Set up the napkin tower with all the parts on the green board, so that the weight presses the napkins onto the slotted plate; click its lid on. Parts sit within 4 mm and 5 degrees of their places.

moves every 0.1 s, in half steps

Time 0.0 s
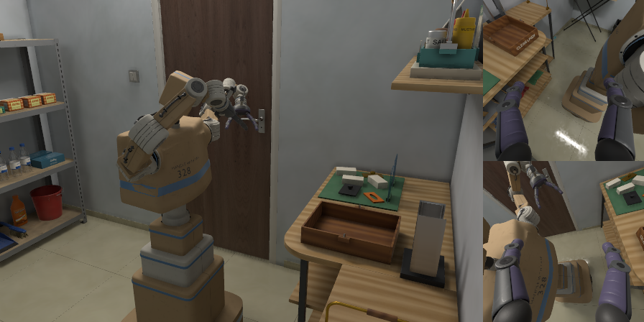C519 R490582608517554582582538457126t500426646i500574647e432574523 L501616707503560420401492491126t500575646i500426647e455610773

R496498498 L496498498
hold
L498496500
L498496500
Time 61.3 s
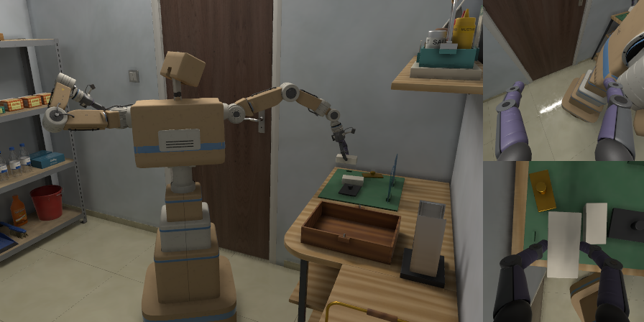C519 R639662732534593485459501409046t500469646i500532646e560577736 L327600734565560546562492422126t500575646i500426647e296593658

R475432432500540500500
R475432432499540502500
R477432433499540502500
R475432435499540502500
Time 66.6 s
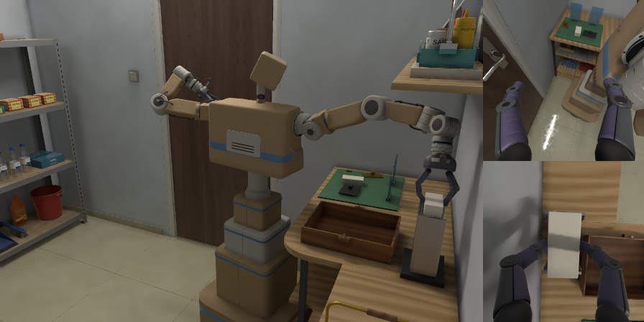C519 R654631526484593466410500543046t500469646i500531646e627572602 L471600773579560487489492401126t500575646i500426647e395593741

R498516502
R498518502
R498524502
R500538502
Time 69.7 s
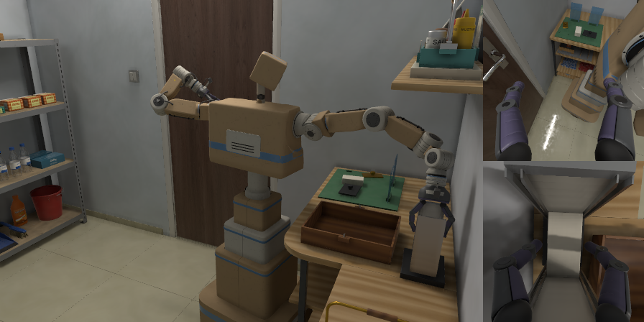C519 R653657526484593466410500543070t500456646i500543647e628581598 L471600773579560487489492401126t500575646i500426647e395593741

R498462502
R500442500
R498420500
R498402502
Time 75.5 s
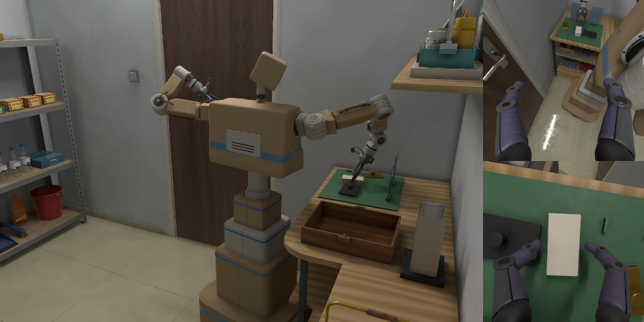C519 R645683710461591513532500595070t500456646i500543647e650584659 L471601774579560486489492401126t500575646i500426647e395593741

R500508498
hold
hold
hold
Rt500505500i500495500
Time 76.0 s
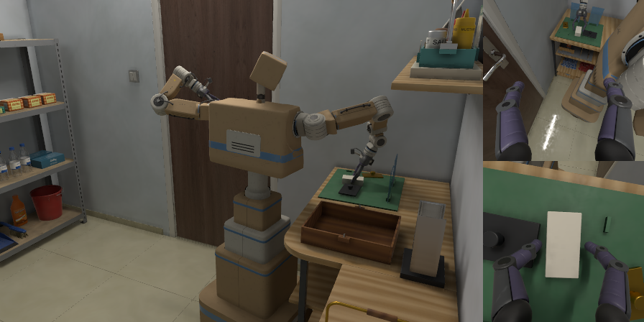C519 R645684710461591513532500595070t500456646i500543647e650584659 L471601774579560486489492401126t500575646i500426647e395593741

hold
Rt500505500i500495500
Rt500505500i500495500
Rt500505500i500495500
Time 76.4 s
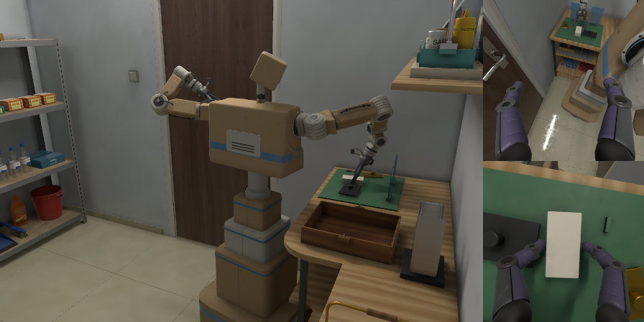C519 R645684710461591513532500595057t500463646i500537647e650584659 L471601774579560486489492401126t500575646i500426647e395593741

Rt500505500i500495500
Rt500505500i500495500
Rt500505500i500495500
Rt500502500
Rt500505499i500491498
R498498498t500508498i500486497
hold
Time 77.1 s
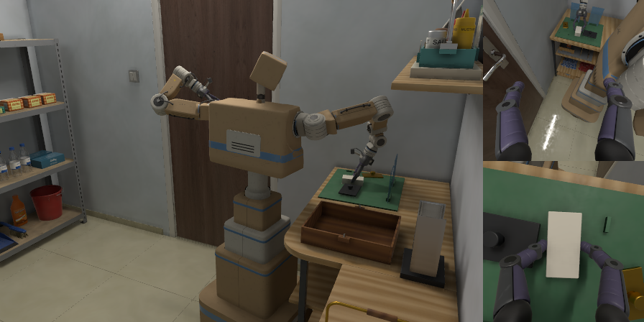C519 R645684710461591513532500595049t500467646i500533646e650584659 L471601774579560486489492401126t500575646i500426647e395593741

R500492498t500510498i500486497
R500480498
R500462496
R499442494
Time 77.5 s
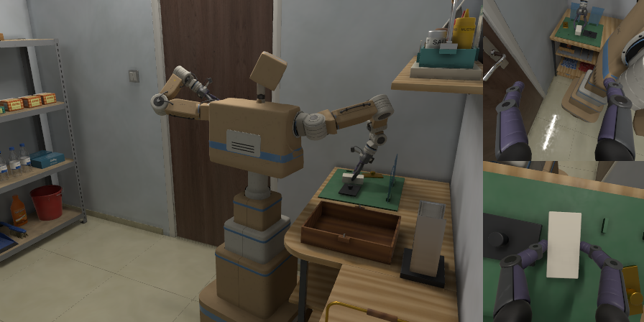C519 R645681709461591513532500595047t500469646i500532646e650582658 L471601774579560486489492401126t500575646i500426647e395593741

R501434472500494500500
R503436435500484500500
R507446407500478500500
R508456394500474500500
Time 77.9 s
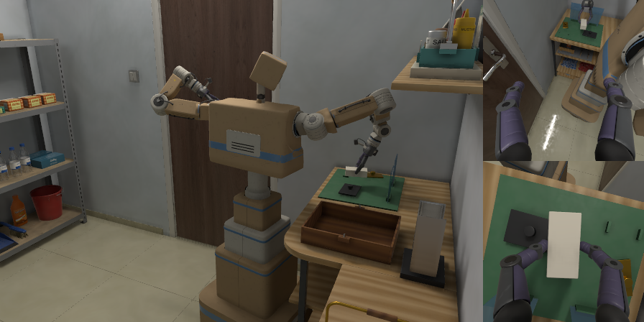C519 R645668698461591510524499597046t500469646i500532646e648574647 L471601774579560486489492401126t500575646i500426647e395593741

R507460390498472500500
R507462388498472500500
R508462390498474500500
R507462388498474500500
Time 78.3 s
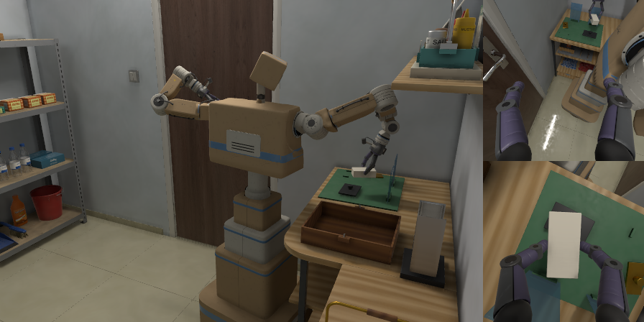C519 R647660675460592503505499600046t500469646i500532646e643568634 L471601774579560486489492401126t500575646i500426647e395593741

R508462390498472500500
R508462392496472500500e467460480
R507460388496472500500e464456486
R507462388498474500500e465456490
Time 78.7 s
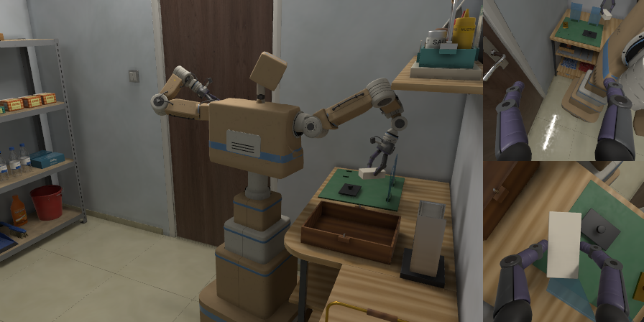C519 R649653652460591495485499599046t500469646i500532646e636561626 L471601774579560486489492401126t500575646i500426647e395593741

R507460386498472500500e467460492
R507460388498472500500e468464498
R508462390498472500500e470466503
R507460388496472500500
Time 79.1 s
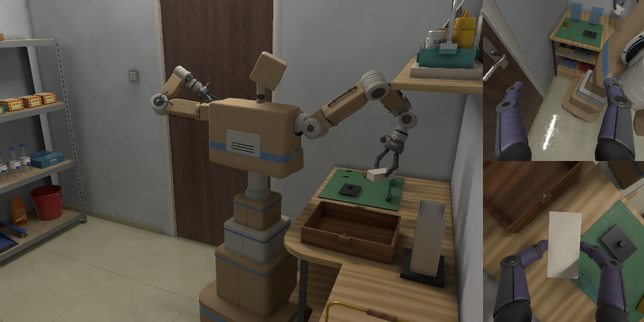C519 R650645629461591488467498594046t500469646i500532646e629553624 L471600773579560486489492401126t500575646i500426647e395593741

R507460390496474498500
R507460388498474498500
R507460386498472498500
R509460386498472500500e492494499
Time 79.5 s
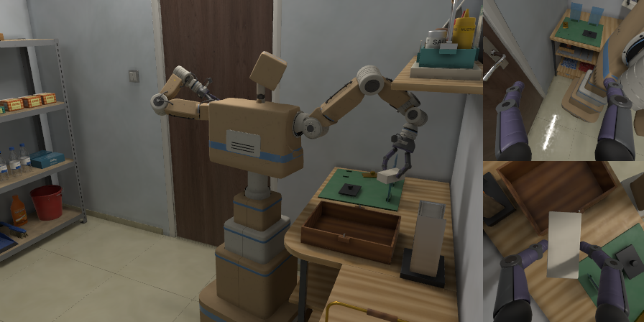C519 R652638606465592481450499586046t500469646i500532646e625549625 L471600773579560486489492401126t500575646i500426647e395593741

R509460388498472500500e498500496
R507460388498472500500
R507460388496472498500
R507462388496472498500
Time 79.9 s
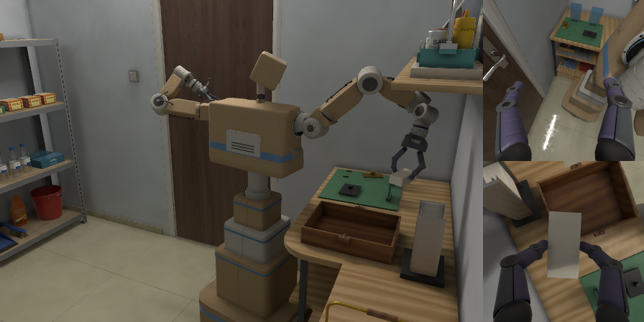C519 R654630583469592474434499575046t500469646i500532646e625549624 L471600773579560486489492401126t500575646i500426647e395593741

R507466384496472498500
R509474386498472500500
R509482384498472500500
R508488380496472498500
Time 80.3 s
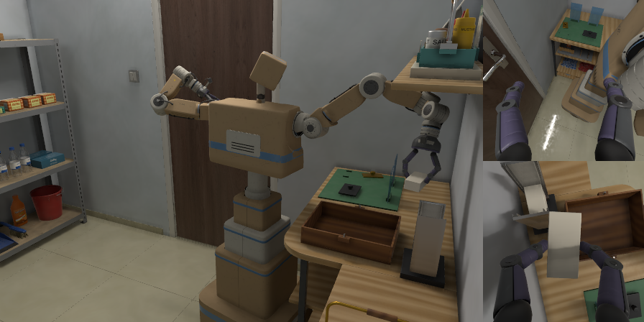C519 R655625559474592469421498561046t500469646i500532646e628555619 L471600773579560486489492401126t500575646i500426647e395593741

R507494386496472498500
R508498394498474498500
R506498415498480498500
R505498441496484498500
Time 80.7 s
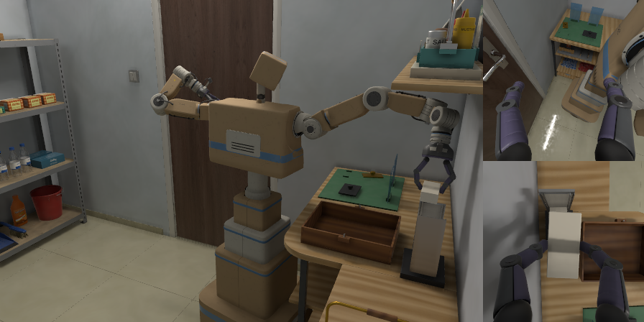C519 R657626537480592465412499547046t500469646i500532646e630566610 L471600773579560486489492401126t500575646i500426647e395593741

R502496468
R500494486
hold
hold
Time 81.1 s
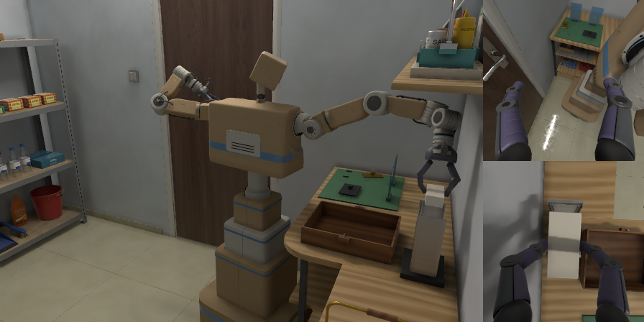C519 R657626533482591463410500544046t500469646i500532646e630568607 L471600773579560487489492401126t500575646i500426647e395593741

R500496502
R498496496500498500500
R490498487
R485502474
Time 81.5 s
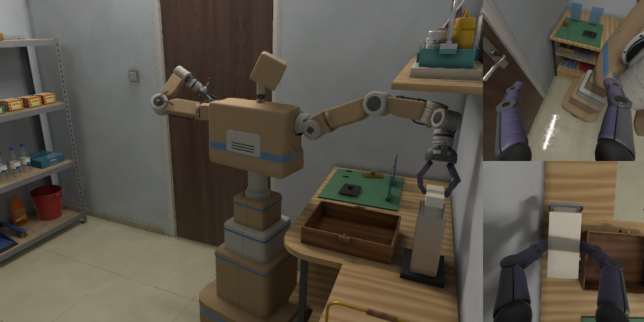C519 R656626531482591463410500543046t500469646i500532646e630569607 L471600773579560487489492401126t500575646i500426647e395593741

R480510464500500498500
R482516468
R490518485
R498516498500500500500
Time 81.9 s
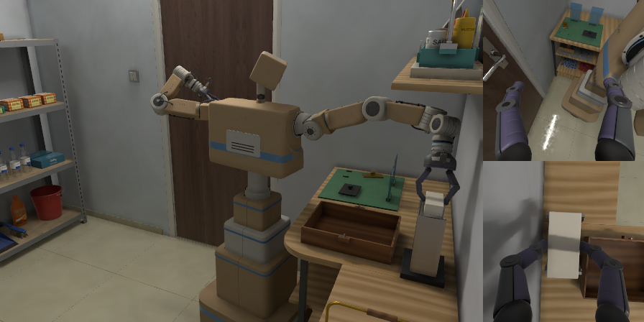C519 R654630526483592463410500543046t500469646i500532646e628572602 L471600773579560487489492401126t500575646i500426647e395593741

R498516502
R498518502
R498518502
R498528502
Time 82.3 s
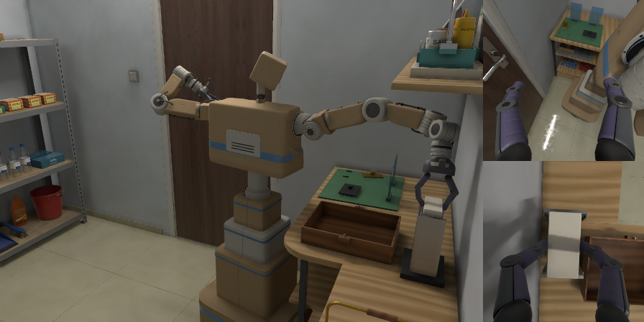C519 R654635526483592464410500543046t500469646i500532646e628573602 L471600773579560487489492401126t500575646i500426647e395593741

R498540500
R500550500
R500546500
R498538502
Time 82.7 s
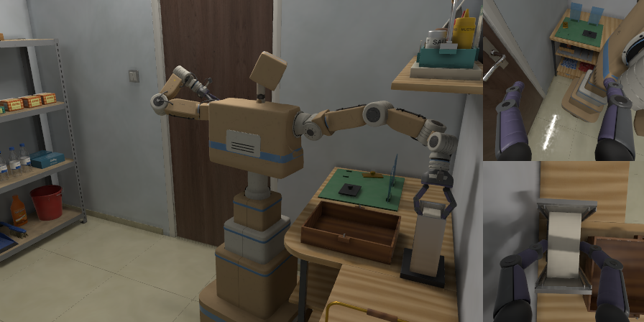C519 R654645526483592464410500543046t500469646i500532646e628577600 L471600773579560487489492401126t500575646i500426647e395593741

R498526502
R498516502
R498510502
R500506502
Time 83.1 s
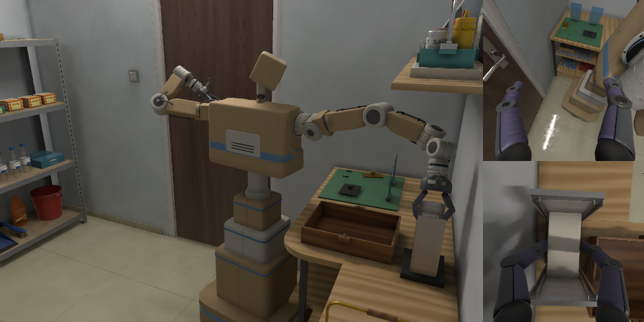C519 R654649526483592464410500543046t500469646i500532646e628578599 L471600773579560487489492401126t500575646i500426647e395593741

hold
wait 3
R498496502
R496496504
hold
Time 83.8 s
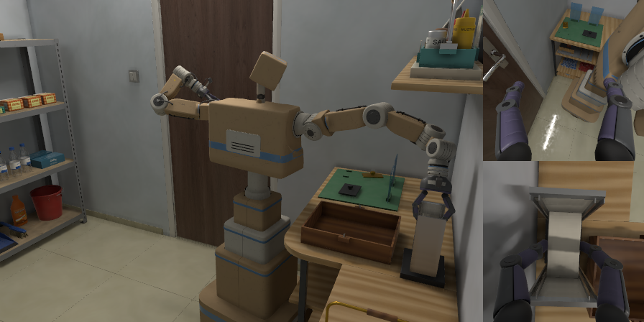C519 R654649526483592464410500543046t500469646i500532646e628578599 L471600773579560487489492401126t500575646i500426647e395593741

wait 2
Rt500504499i500493499
Rt500499500i500499500
Rt500498500i500502500
Rt500496500i500504500
Rt500490500i500510500
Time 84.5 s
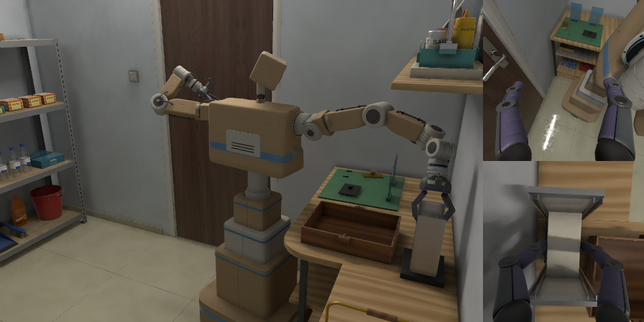C519 R653649526483592464410500543053t500465646i500535646e628578600 L471600773579560487489492401126t500575646i500426647e395593741

Rt500489500i500511500
Rt500493500i500507500
hold
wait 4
R498490502
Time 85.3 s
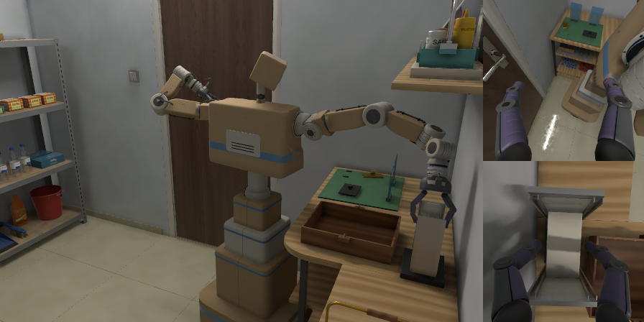C519 R653649526483592464410500543070t500456646i500543646e628578600 L471600773579560487489492401126t500575646i500426647e395593741

R500480502
R498466502
R498450502
R498432500
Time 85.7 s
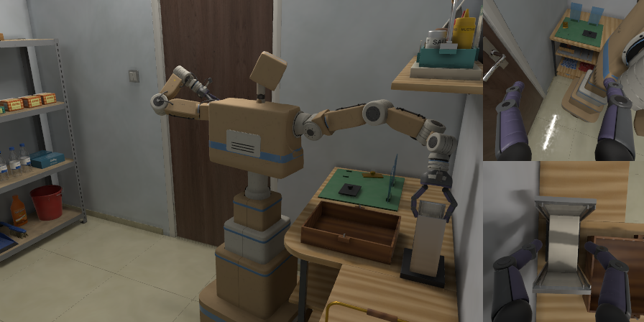C519 R653643526483592464410500543070t500456646i500543646e628575601 L471600773579560487489492401126t500575646i500426647e395593741

R500422500
R498428502
R498448502
R498468502
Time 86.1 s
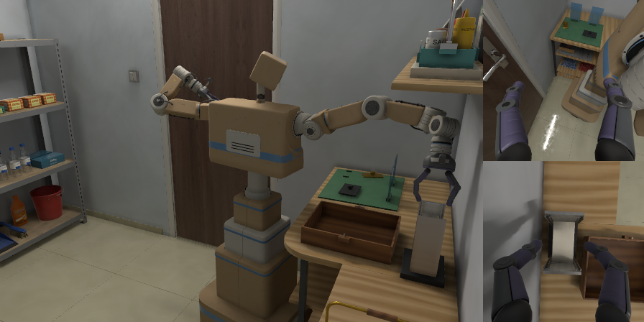C519 R653630526483592464410500543070t500456646i500543646e628572603 L471600773579560487489492401126t500575646i500426647e395593741

hold
hold
hold
B500503503
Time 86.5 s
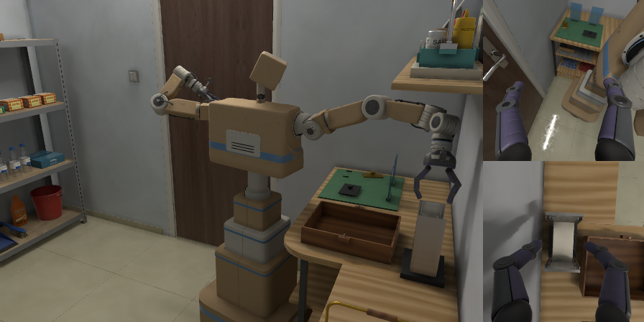C519 R653628526483592464410500543070t500456646i500543646e628571603 L471600773579560487489492401126t500575646i500426647e395593741

B500511512
B500524524
R494492505 B500537537
B500548548
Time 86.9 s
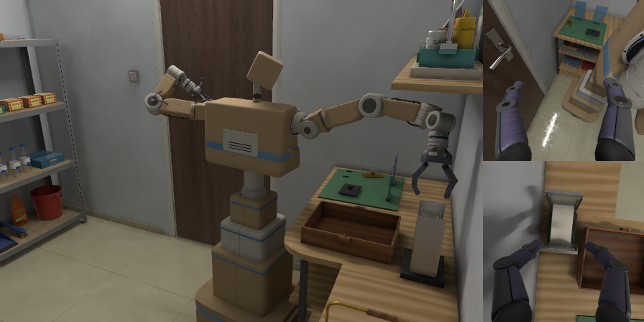C519 R657629540485592463407500537070t500456646i500543646e625570616 L458600775580560492496493400126t500575646i500426647e384593738

B500555557
B499562564
B499565566
B499566567
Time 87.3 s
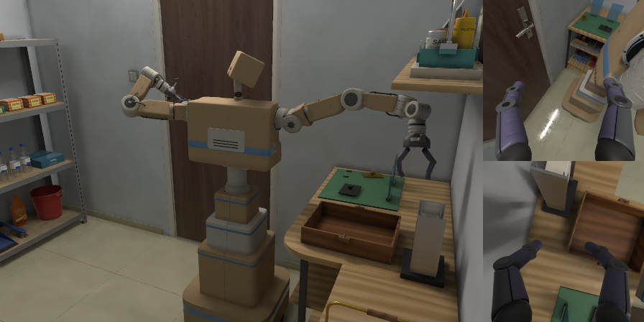C519 R659628582492592461402500519070t500456646i500543646e615571650 L422600777580560506514492401126t500575646i500426647e356593727

B499562564
B499557559
B499551552
B500541542
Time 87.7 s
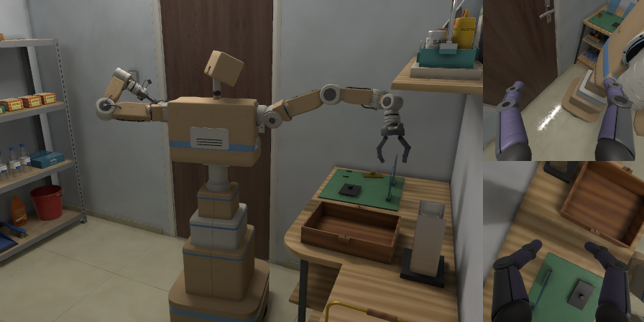C519 R654628622499591460400500502070t500456646i500543646e600572681 L386601772578560520530492405126t500575646i500426647e331593712

B500529530
B500516517
hold
hold
